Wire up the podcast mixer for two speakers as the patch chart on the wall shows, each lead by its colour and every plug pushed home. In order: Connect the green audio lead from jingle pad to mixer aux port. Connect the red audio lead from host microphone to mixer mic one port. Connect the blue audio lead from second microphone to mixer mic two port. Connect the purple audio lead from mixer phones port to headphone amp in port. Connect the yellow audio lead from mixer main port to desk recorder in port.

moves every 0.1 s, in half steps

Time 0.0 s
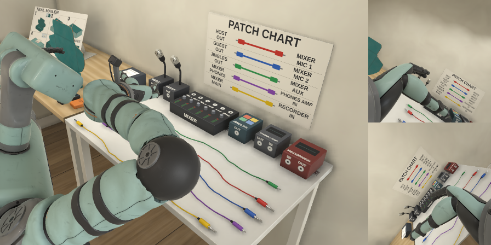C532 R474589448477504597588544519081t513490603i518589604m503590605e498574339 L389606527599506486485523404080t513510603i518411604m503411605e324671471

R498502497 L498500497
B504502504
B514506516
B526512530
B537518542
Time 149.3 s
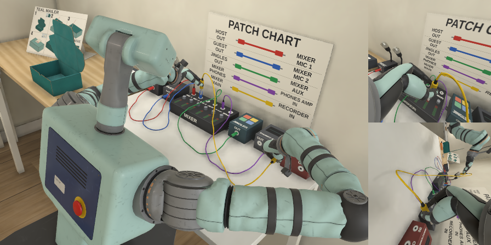C532 R580659457538585537430500571003t513528604i513551605m505537556e577609351 L521631538585553503504500400002t513471604i513448606m506463555e416642519

L494500497
hold
hold
hold
hold
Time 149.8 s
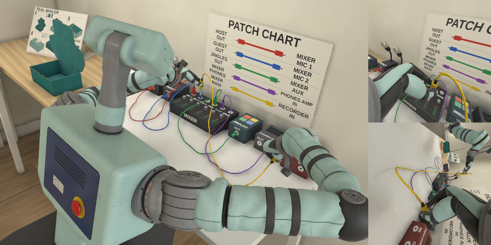C532 R579659457538585537430500571003t513528604i513551605m505537556e577609351 L521631538585553503504500400002t513471604i513448606m506463555e416642519

R494500497
L495500496
hold
hold
hold
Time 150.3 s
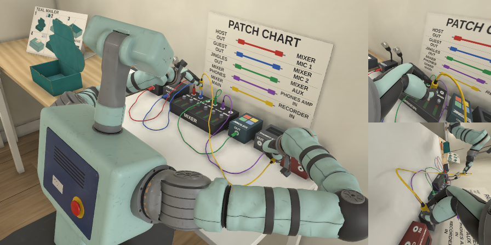C532 R579659457538585537430500571003t513528604i513551605m505537556e577609351 L521631537585553503504500400002t513471604i513448606m506463555e416643519

hold
hold
R497512504 L513514507500492500500
R500526509 L529528516500482500500
R504538511 L545542523500474500500t501493498m499500501
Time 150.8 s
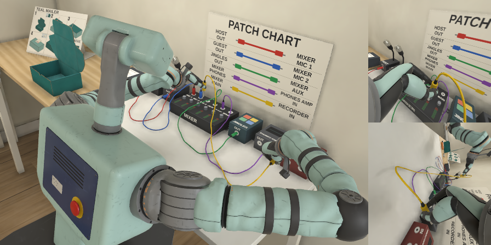C532 R580662459538585537430500571003t513528604i513551605m505537556e577611352 L525635541584553511513500401002t513471604i513448606m506463555e421645518

R506546515 L555552529502468499500t501491497i501507498m499500500e600544470
R505550518 L559556531502466499500t501490497i501508498e614556450
R504550516t501505499 L558558530500466500500t501490497i501510498m500499498e616552438
R505544518t501506498i500494498 L557554528500474500500t502489497i502511497e599526447
R507540517t501507498i500493498m500500499 L552550528502484499500t502489496i502513496e576492472
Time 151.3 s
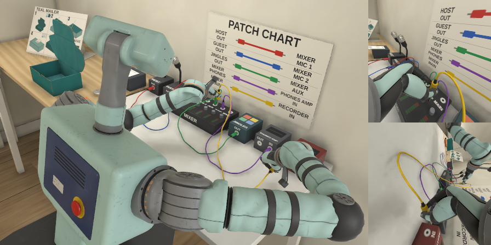C532 R582675464537585537430500571003t513528604i513551605m505537556e578619359 L540649550578553532538500407002t513470604i513448606m505462554e445658506

R507528517t501506498i501494498 L550546532502492499500m500500499
R509520516t501506498i501493498 L547540536m500500499
R511514515t501504499i501496499 L542528529
R513508516 L534514524
R510504513t500504499m500500501 L526506518
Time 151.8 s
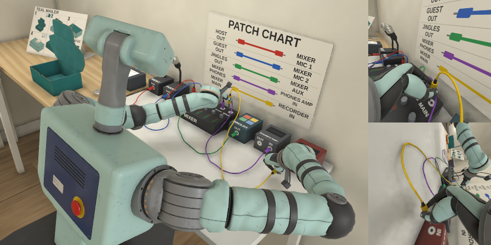C532 R587680469537585537430500571003t513528604i513551605m505537555e578624364 L555659560577553535541500409002t513470604i513449606m505462553e456652504

R505502509 L516502512
L505500504
R497498499 Lt501490497i502510497
Lt500494498i501507498
Li501506498m500500501
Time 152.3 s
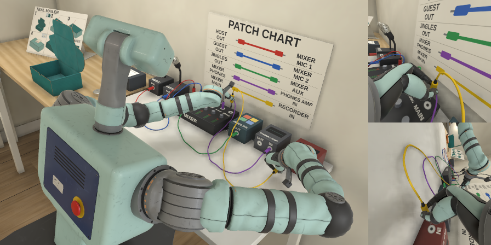C532 R588681470537585537430500571003t513528604i514551605m505537556e578625366 L557658562577553535541500409002t513470604i513448606m505462553e459650503

L495502496m500500502
Lt501494498m500501502
Lm500501502
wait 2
R495498498 L494500494
hold
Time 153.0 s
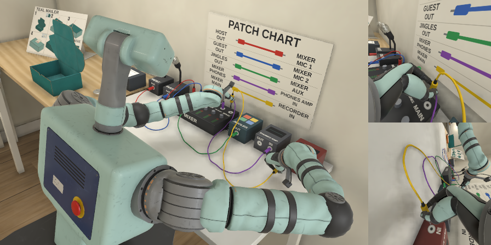C532 R588681471537585537430500571003t513528604i514551605m505537556e578625366 L557659562577553535541500409002t512470604i513448606m505463556e459650503

hold
R501498502 L497506495
R506500506 L497512495
R508500510 L495518496
R510500510 L495520496
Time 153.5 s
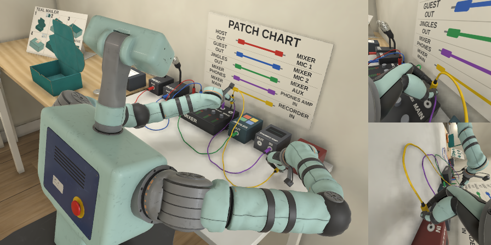C532 R590681472537585537430500571003t513528604i514551605m505537556e577626367 L557661562577553535541500409002t512470604i513448606m505463556e459650503

R508500510 L495516496t501495499i501508498
R504500507 L494512494
R503498505 L495510491
R502496503 L496510493499500498500
R505498504 L496508493
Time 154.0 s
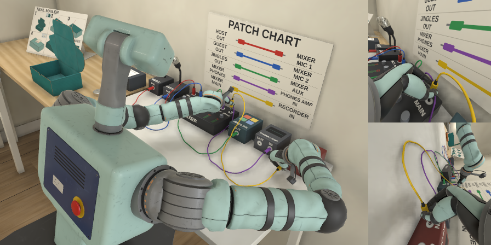C532 R593681475537585537430500571003t513528604i514551605m505537556e577627370 L557665562577553535541500409003t512472605i513449606m505463556e459651502

R503498505 L495508491500500500500
R502498503 L498508492
R501498502 L498504492
hold
hold
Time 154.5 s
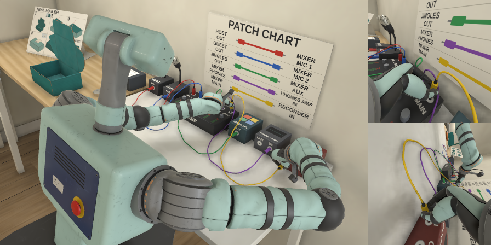C532 R594681476537585537430500571003t513528604i514551605m505537556e577628372 L557667563577553536542500409003t513472605i513449606m505463556e459652502

hold
hold
hold
hold
L499496489
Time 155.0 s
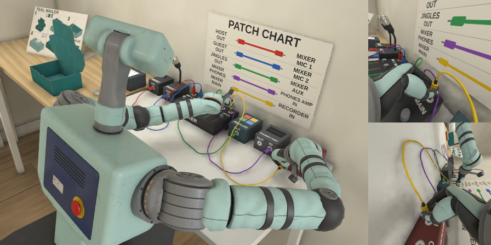C532 R594681476537585537430500571003t513528604i514551605m505537556e577628372 L557667562577553536542500409003t513472605i513449606m505463556e459652502

hold
hold
hold
Rt501508498i501491497m500500501 L496498493t501489497i502511496
R497498499t501514495i502486494m501500500 L496500493t502483494i503517493
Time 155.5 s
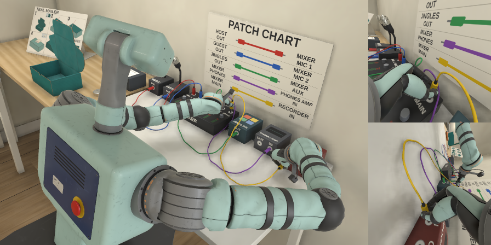C532 R594681476537585537430500571003t513529604i514551605m505537556e577628372 L557666562577553536542500409002t513471605i513450606m505463556e460652502

R501498502t502517494i503483493m500500499 L495504491t502481493i503519492m500499499
R503498505m500500498 L497508490m500499498
R505500509t502521492i503481492m500500498 L500510491t502479491i504520491
R508500510t501524489i502477489 L501512493499502498500t503475489i505524489m500500498e530476492
R510500510t501527486i504474486m500501499 L501518493t503472487i506527486
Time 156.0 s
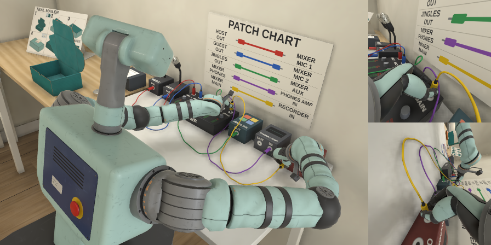C532 R596681478537585537430500571001t515530604i513550605m506537554e576629374 L557668562578552535542500409001t513470604i513450605m505462553e460652502

R512500509t502530484i506471484 L501518493t503469484i506530483m500500499
R512500509t502532481i507468480 L501518493t504466481i507533480
R515500510t502534480i507467479m500500499 L503520494t504464478i508536476
R517502514 L503522494
R515502515 L503524494498502501500
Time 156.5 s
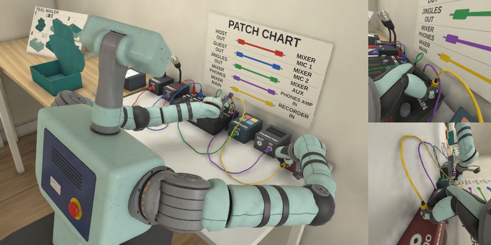C532 R598681480537585537430500571001t516531604i514550605m505538553e575630378 L557671562578552536542500409000t515469604i514450606m505462553e460652501

R512502509 L505524493
R508502507 L505516493
R511500508 L507512492
R513500507 L504512491
hold
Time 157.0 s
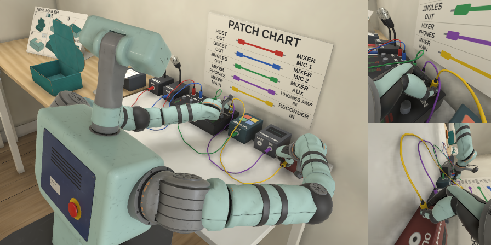C532 R599681480537585537429500571001t518531603i514550605m505538552e575630380 L557672562578552536541500409000t515469604i514449606m505462553e461652501

R509502504 L503512494
R501502502 L501506493
R496500497 L496498493
R495500498 L496500493498500501500
R496500497502502499500 L496500493
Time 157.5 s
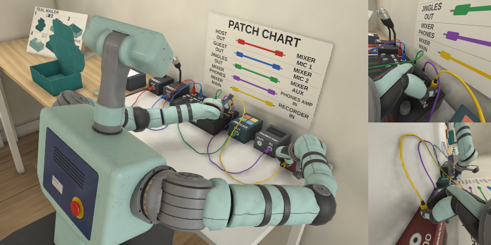C532 R599681480537585537430500571001t516531603i514550605m505538552e576630378 L557672562577553536542500409000t513469604i513450605m505462553e460653501

hold
hold
R496498497t501526487i505473486 L498498492t504472486i506529484
Rt500510497i501490497 L499496489t501490497i502511497
R495498498t500499500i500501500 Lt500501500i500499500
R494494497t500499500 L494496490i500499500
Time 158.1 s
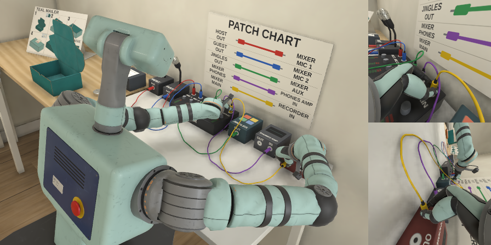C532 R598681480538585537430500571003t516529604i513551605m506538552e576630377 L557672562577553536542500409002t513471604i514449606m505462553e460653501

R493482495t500499500i500502500e492500532 L483494486499510498500t500501499i500498499
R489468492t500499500i500502500 L471490482499516498500t500501499i500498499
R488458491t500497500i500504500 L462488480500518500500t500506500i500496500m500500501
R488460491t499495500i500503500m500499504 L458490482500518500500i499496500m500500502e469496522
R491462491t498495500m500499505 L462492485500520500500t499505501m500500505
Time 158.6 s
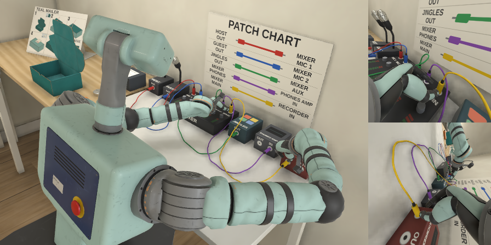C532 R597674479538585537430500572007t516527604i513555605m505538552e577624374 L552670559581553527532500405008t513474604i513445605m505462553e447656506

R492466493t498496500m500500505 L467494486500518500500m500500505
R494478494t498498500m500500503 L478498489500510500500
Ri499501500 Lm500501505
Rm500500502 Li500501500
L498500497
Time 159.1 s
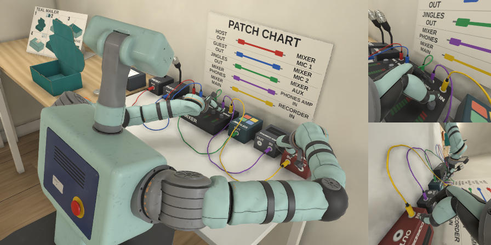C532 R596668478538585537430500572012t513522604i513556605m506537558e577621373 L546669557583553519522500402012t513478605i513443605m505463560e440657509

Rm500500502
Rm500500502
L494502497
Rm500500502
Lm500500501
hold
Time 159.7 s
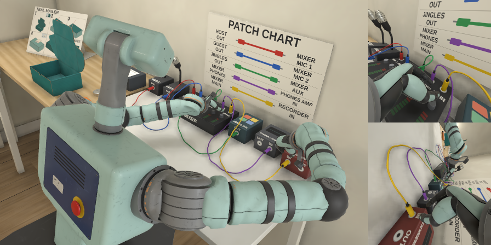C532 R596668478538585537430500572012t513522604i512557605m506537562e577621373 L546669557583553519522500402011t513478605i513443605m505464562e440657509

hold
R488492491500506500500t499493500i500506500 L479486496499508503500t500506500i500495500
R481482483499514498500t499488500i500512500 L458468491501514506500t500511500i500489500
R475472475501520497500t499483500i500516500 L439450488503520510500t500516500i500484500
R470466471501524497500t500481500i500518500 L426438486503526514500t500518500i500482500e443448537
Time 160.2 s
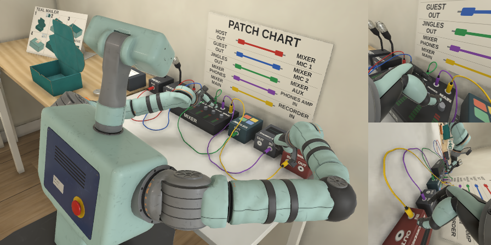C532 R593664474542585533439500579031t512509604i512570605m506537562e578616369 L536661555581557510510503401029t512490605i513431606m505464563e431654513

R466464468499526498500t500481501i500518500 L421434485504528516500t500519500i500482500e436436538
R466466468498526501500t501483499i501516498e498468501 L420436487504528516500t500518498i500483498
R469470465498526501500 L422436486502530515500
R471470461500526500500 L422436484502530515500
R475472459500528500500 L423442477504528519500
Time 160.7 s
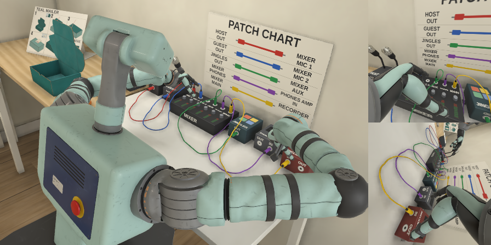C532 R586655466549584522458501591060t513490603i513588604m506537562e577605360 L518645551574567494486506401058t513509603i513414605m505464563e406634520

R479476462500528500500 L426450470506526519500
R482480464500526500500 L442466470509518525500
R483482466499526498500 L458480473514510529500
R485484465497526499500 L468486475517508530500
R486482462498526501500 L470488471517508530500
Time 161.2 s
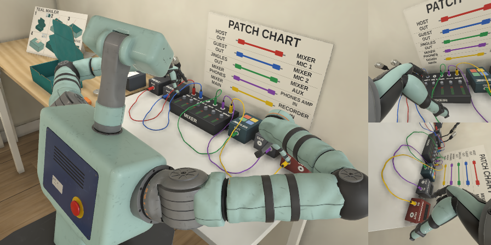C532 R582649456554583509482501598061t513490603i513589604m506537562e576600355 L503638544554584492469511406059t512510603i513414605m505464563e395618519

R485482460500526500500 L471490468515506531500
R484482459500526500500 L470494466516506532500
R486482458499526498500 L469494465518506531500
R487482459499526498500 L471496464517506530500
R488482461500526500500 L473496464517506530500
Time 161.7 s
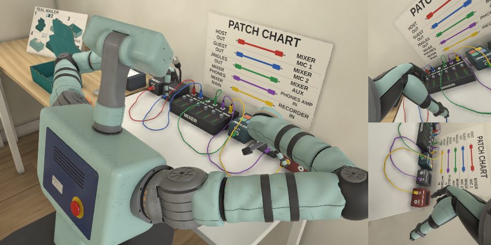C532 R579643443555583494510501600061t513490603i513589604m506537562e574596351 L494636534524597506459516410059t512510603i513413605m505464563e397611519

R487482459500528500500 L472496465517508530500
R487482459499528498500 L471498464515508531500
R487480459497526499500 L472498463515506531500
R487480459497526499500 L472498463517506530500
R487482459499526498500 L473498464517506530500
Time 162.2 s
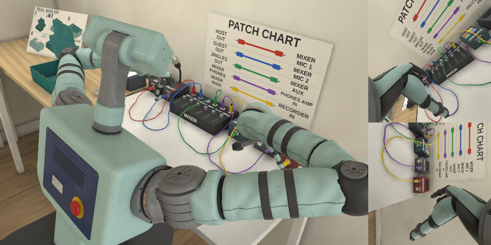C532 R577638433553582481532501595061t513490603i513589604m506537562e573591348 L486636526499598519449516416059t512510603i513413604m505464563e401606520

R486486467500522500500 L478498469514504524500
R489488476500516500500 L484498475510504517500
R495494487 L491498484504502511500
hold
R496500497
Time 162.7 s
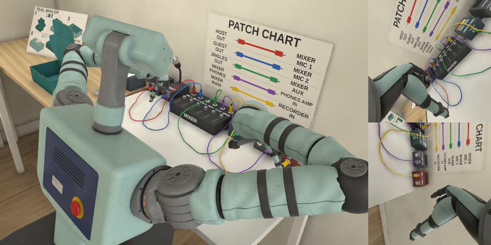C532 R575636428551582475543500590061t513490603i513589604m506537562e572589348 L483636522486595527444515418059t512510603i513413604m505464563e405603521

hold
R495500498
hold
L499500494
hold
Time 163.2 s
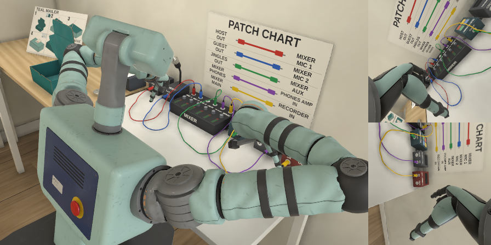C532 R575636428551582475543501590061t513490603i513589604m506537562e572589348 L483636522486595527444515418059t512510603i513412604m505464563e405603521

hold
hold
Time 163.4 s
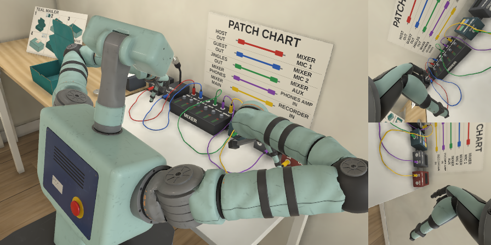C532 R575636428551582475543501590061t513490603i513589604m506537562e572589348 L483636522486595527444515418059t512510603i513412604m505464563e405603521

hold
hold
hold
hold
hold
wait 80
done
